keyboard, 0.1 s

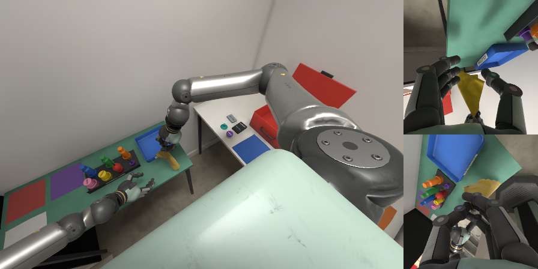R -166 578 344, -38 93 2, 90 37 -21, 0, tips 0 -7 145, 23 -6 143, 0 8 149, -23 -6 144. L -276 707 227, 25 70 67, -73 -32 60, 40, tips 0 30 145, 23 -28 147, 0 -28 146, -23 -28 146. Base. Camera 807, 0 82 57, 100 0 0

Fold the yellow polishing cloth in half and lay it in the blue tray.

R> d1 q3 L> x1
